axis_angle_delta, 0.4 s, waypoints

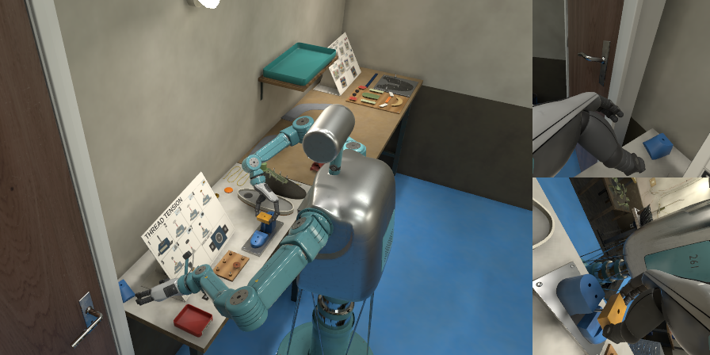R 359 -93 106, 2 45 -89, -100 3 -1, 48, tips 15 14 124, 21 77 125, 4 78 125. L 540 441 127, 76 -25 -60, -34 -94 -3, 78, tips 15 0 124, 21 -93 126, 4 -93 125. Base. Camera -251 1302 1405, 32 -74 -59, -91 -41 2

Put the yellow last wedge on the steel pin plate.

right position: 0.0 0.0 -1.1; gripper: 3.4; thumb: 0.2 2.7 -0.5; index: -0.1 -1.8 -0.4; middle: 0.0 -1.1 -0.3
left gripper: 7.8; thumb: 0.0 0.0 0.0; index: 0.0 0.0 0.0; middle: 0.0 0.0 0.0
